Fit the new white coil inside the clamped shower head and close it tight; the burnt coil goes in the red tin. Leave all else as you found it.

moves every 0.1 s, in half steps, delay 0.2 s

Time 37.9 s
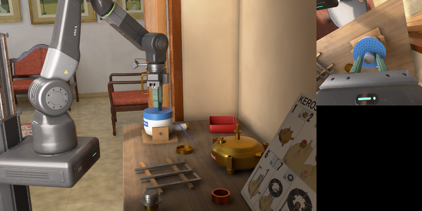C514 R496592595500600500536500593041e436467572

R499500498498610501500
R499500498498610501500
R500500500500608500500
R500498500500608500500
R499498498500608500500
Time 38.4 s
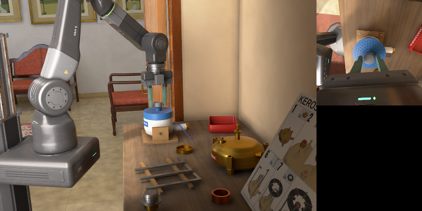C514 R496592595500600500599500516041e436467572

R499500498500608500500
R499500498500608500500
R499498498500608500500
R499498498500608500500
R499500498500608500500
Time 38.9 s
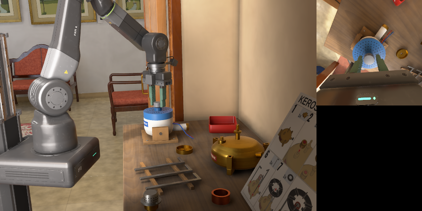C514 R496592595500600500571500430041e436467572

R499500498500608500500
R499498498500610500500
R499498498500610500500
R499500498499608498500
R499500498499608498500
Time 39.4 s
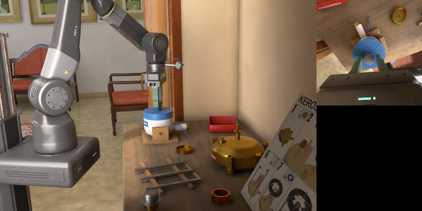C514 R496592595500600500465500406041e436467572

R497498499500608500500
R499498498500608500500
R499500498502608499500
R499500498502608499500
R499498498500608500500
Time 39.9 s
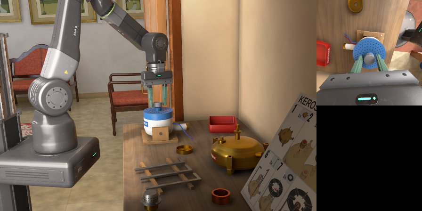C514 R496592595500600499402500482041e436467572

R499498498500602500460
R499500498500562500500
R499500498500520500500
hold
R502498499500492500500
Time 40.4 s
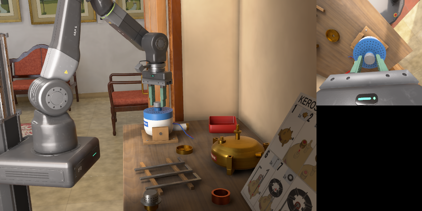C514 R496592595500600500424500565032e436467572

R502498499500450500500
R502496499500406500500
R502496499500388500500
R502494499502384499500
R501494497502382499500
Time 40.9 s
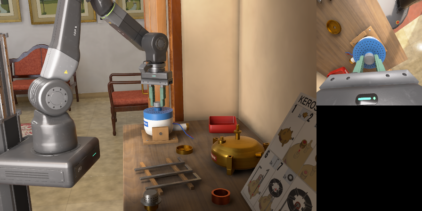C514 R496592595500600500411500545030e436467572

R499492498500382500500
R499492498500382500500
R499492498500382500500
R499492498500384500500
R499492498500384500500
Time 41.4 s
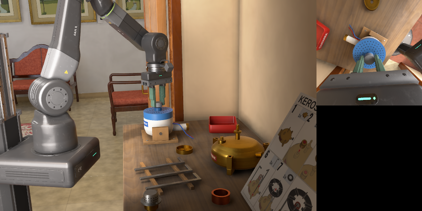C514 R496592595500600500427500432030e436467572

R499492498500384500500
R499492498500384500500
R499492498500386500500
R501492497500386500500
R501492497500384500500
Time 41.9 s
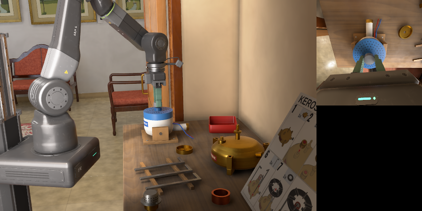C514 R496592595500600500529500404030e436467572

R501492497500386500500
R501492497500402500500
R501492497500422500500
R499498498500444500500
R499500498500462500500
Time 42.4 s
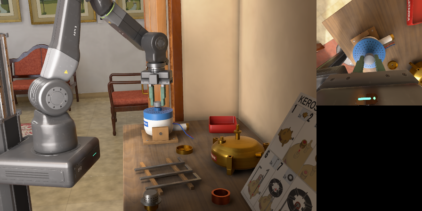C514 R496592595500600500597500477030e436466572

R499500498500480500500
hold
hold
R499486498
R497474502500502500500
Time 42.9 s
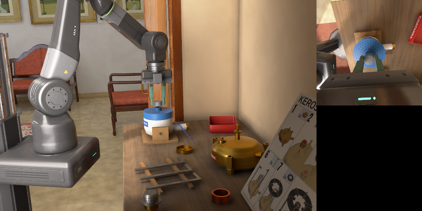C514 R496591595500600500600500509030e435466572

R488470525500504500500
R479474552500508500500
R470484577500518500500
R463498593500526500500
R466526590501532502500
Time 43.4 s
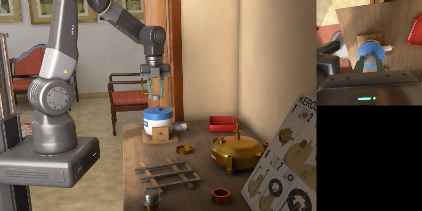C514 R494586601500600500600500505030e431465571

R471552576503538501500
R479580555503538501500
R484596534500536500500
R492602520500530500500
R495600511502522499500
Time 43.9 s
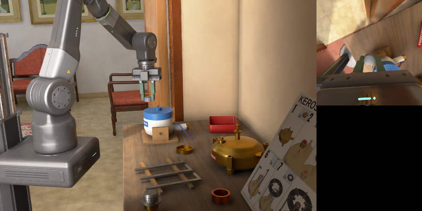C514 R486593622500600500597500477030e434470585

R497582502503512501500
R499560498
R499538498500502500500
R499522498499500498514
R499510498
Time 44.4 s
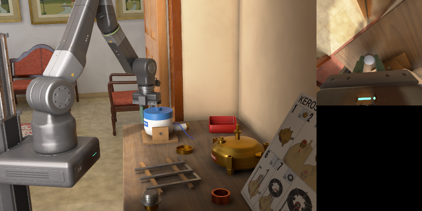C514 R484619626500600500591500457030e446481602

hold
hold
hold
hold
R499486498
R499470498501500502496
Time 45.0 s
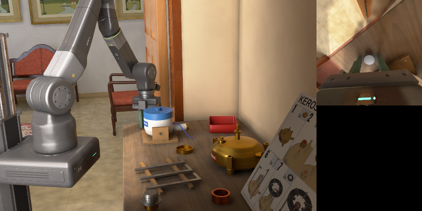C514 R484623626500600500591500457044e447483604

R501444497501498502500
R499422496500494500500
R501408490500486500500
R505402485500478500500
R510404475500470500500
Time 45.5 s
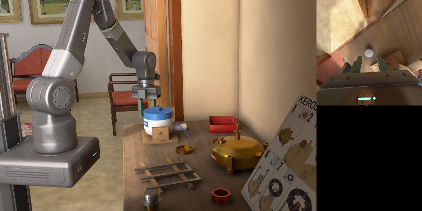C514 R484609625500600500592500461044e442476596

R512412461500466500500
R520430444500466500500
R527452428500468500500
R532480414499470498500
R532502410499474498500
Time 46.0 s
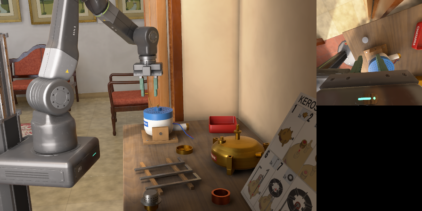C514 R488586615500600501599500489040e431467578

R526520423498482501500
R519532442498490501500
R512540468499494498500
R504542488
R499532498
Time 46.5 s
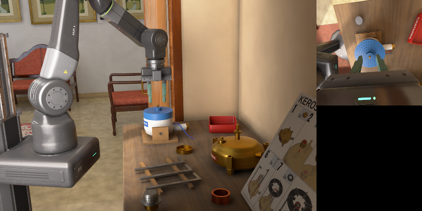C514 R496590595499600500600501508040e434466571

R497520499
hold
hold
hold
R499500498500500500460
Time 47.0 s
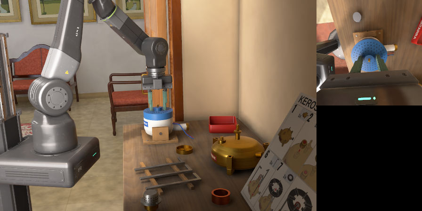C514 R496597595500600500600500508040e439468574

hold
hold
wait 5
R499484498
R499466498
R499450498
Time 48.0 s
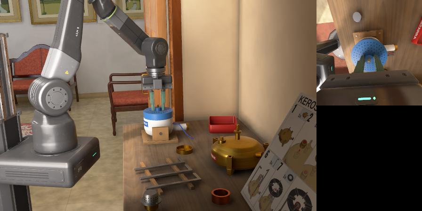C514 R496597595500600500600500508027e439468574

R500440500
R511440510
R526448521
R552464540
R573478557
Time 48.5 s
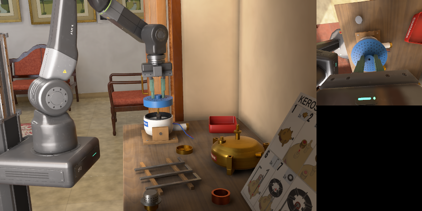C514 R497583596500600500600500508027e431465569

R583494565
R582508566
R574534559
R563560549
R545582535
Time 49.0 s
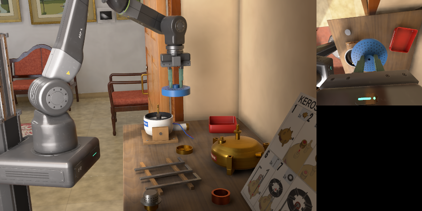C514 R516579611499600499600501508027e445471579

R529596522
R514600510
R502598503
R497582499
R496560498
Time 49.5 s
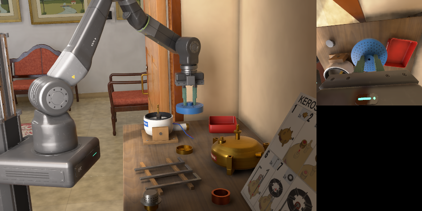C514 R528602620500600500600500508027e462485592

R498538497
R499522498500500500515
R497508499
hold
hold
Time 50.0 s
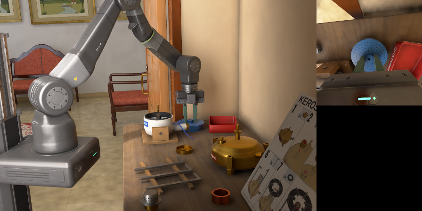C514 R528617620500600500600500508027e469492597

hold
R499498498
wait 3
R497486499
R497470499500500500486
R496446498
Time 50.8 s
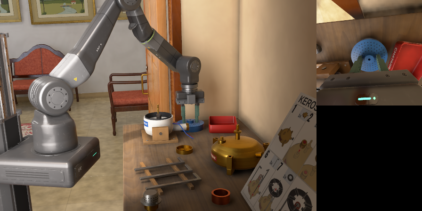C514 R528618620500600500600500508042e469492597

R494424494
R488410489
R479408483
R462416472
R448428460
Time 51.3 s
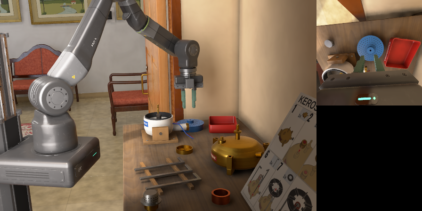C514 R526599619500600500600500508028e461484591

R435450449
R428472442
R424490440
R426498441
R434504447
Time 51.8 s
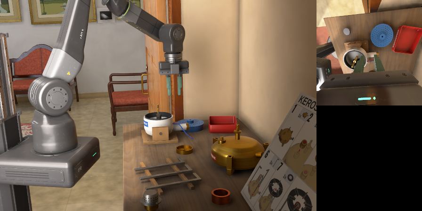C514 R510585606500600500600500508028e444471578

R448508457
R465510473
R480510484
R493506493
hold
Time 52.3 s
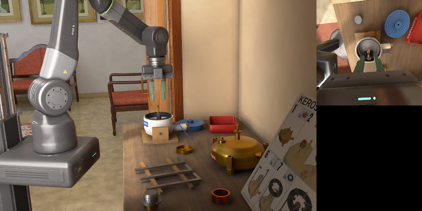C514 R496587595500600500600500508028e433466570

hold
R500508488
R500520478
R502538470
R502554470
R501556480
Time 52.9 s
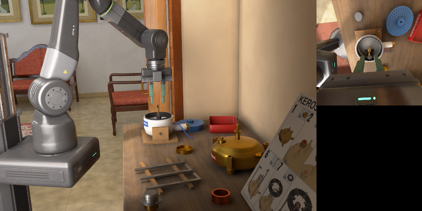C514 R496590592500600500600500508028e434466570

R500550493
R499536498
R499520498
hold
R499500498
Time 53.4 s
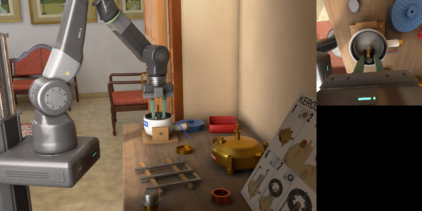C514 R496604588500600500600500508028e444470575

R499500498502500499472
hold
hold
R497498499
hold
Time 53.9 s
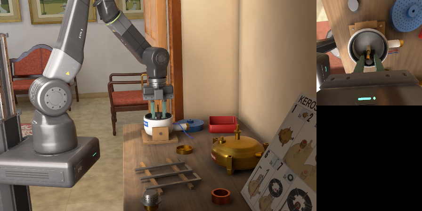C514 R496605588500600500600500508028e445470575

hold
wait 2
R497488499
R497480499
R499470498
R499464498
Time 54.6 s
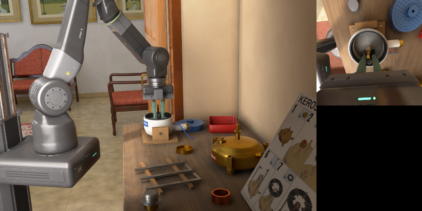C514 R496604588500600500600500508017e444470575

R499444498
R499432498
R497428499
R503430501
R522440507
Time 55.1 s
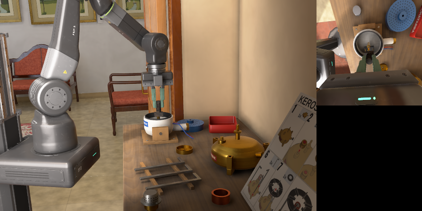C514 R496590588500600500600500508017e435466569

R546454515
R573470524
R593482532
R602494536
R601498534
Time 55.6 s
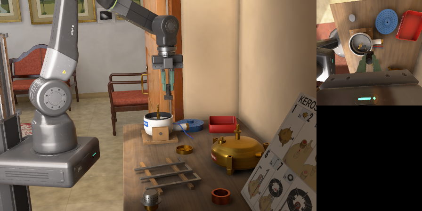C514 R509577593500600500600500508017e434465568

R601500534
R600502535
R596512533
R592528531
R577552526
